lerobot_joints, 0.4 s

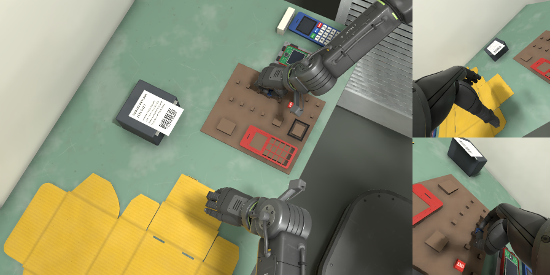R joints 84 40 -108 102 40 -58 82, 565 -141 830, 1 0 -100, 100 2 1, 1, tips 14 29 91, 15 47 93, 6 37 57, -8 35 51, -18 34 46. L joints 119 55 -115 127 66 -69 78, 484 176 1011, 0 0 -100, -100 0 0, 81, tips 13 10 103, 18 -89 104, 3 -90 105, -11 -90 102, -24 -88 86. Torso joints 687. Camera 378 309 2010, 22 -22 -95, -88 -47 -9
{"right_j1.pos": 83.8, "right_j2.pos": 40.4, "right_j3.pos": -107.8, "right_j4.pos": 102.2, "right_j5.pos": 39.9, "right_j6.pos": -57.7, "right_j7.pos": 81.7, "right_grip.pos": 1, "right_thumb_x.pos": 14.1, "right_thumb_y.pos": 28.6, "right_thumb_z.pos": 90.7, "right_index_x.pos": 15.3, "right_index_y.pos": 47.2, "right_index_z.pos": 92.7, "right_middle_x.pos": 5.6, "right_middle_y.pos": 36.9, "right_middle_z.pos": 57.3, "right_ring_x.pos": -8.5, "right_ring_y.pos": 34.9, "right_ring_z.pos": 50.8, "right_little_x.pos": -18.2, "right_little_y.pos": 34.1, "right_little_z.pos": 46.3, "left_j1.pos": 119.1, "left_j2.pos": 54.6, "left_j3.pos": -114.6, "left_j4.pos": 127.3, "left_j5.pos": 66.2, "left_j6.pos": -68.8, "left_j7.pos": 78.3, "left_grip.pos": 100, "left_thumb_x.pos": 12.7, "left_thumb_y.pos": 10.4, "left_thumb_z.pos": 103.3, "left_index_x.pos": 17.7, "left_index_y.pos": -89.1, "left_index_z.pos": 104.2, "left_middle_x.pos": 3.3, "left_middle_y.pos": -89.6, "left_middle_z.pos": 105.2, "left_ring_x.pos": -10.5, "left_ring_y.pos": -90.1, "left_ring_z.pos": 102.1, "left_little_x.pos": -23.7, "left_little_y.pos": -87.9, "left_little_z.pos": 85.7, "t1.pos": 687.4}

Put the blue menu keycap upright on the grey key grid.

{"right_j1.pos": 87.3, "right_j2.pos": 48.3, "right_j3.pos": -108.4, "right_j4.pos": 107.5, "right_j5.pos": 45.0, "right_j6.pos": -59.4, "right_j7.pos": 77.3, "right_grip.pos": 0, "right_thumb_x.pos": 14.6, "right_thumb_y.pos": 31.0, "right_thumb_z.pos": 89.3, "right_index_x.pos": 15.4, "right_index_y.pos": 44.8, "right_index_z.pos": 90.7, "right_middle_x.pos": 5.5, "right_middle_y.pos": 36.9, "right_middle_z.pos": 57.8, "right_ring_x.pos": -8.6, "right_ring_y.pos": 34.6, "right_ring_z.pos": 51.4, "right_little_x.pos": -17.9, "right_little_y.pos": 34.2, "right_little_z.pos": 46.3, "left_j1.pos": 118.9, "left_j2.pos": 54.6, "left_j3.pos": -114.7, "left_j4.pos": 127.4, "left_j5.pos": 65.9, "left_j6.pos": -68.8, "left_j7.pos": 78.5, "left_grip.pos": 100, "left_thumb_x.pos": 12.7, "left_thumb_y.pos": 10.4, "left_thumb_z.pos": 103.3, "left_index_x.pos": 17.7, "left_index_y.pos": -89.1, "left_index_z.pos": 104.2, "left_middle_x.pos": 3.3, "left_middle_y.pos": -89.6, "left_middle_z.pos": 105.2, "left_ring_x.pos": -10.5, "left_ring_y.pos": -90.1, "left_ring_z.pos": 102.1, "left_little_x.pos": -23.7, "left_little_y.pos": -87.9, "left_little_z.pos": 85.7, "t1.pos": 689.1}
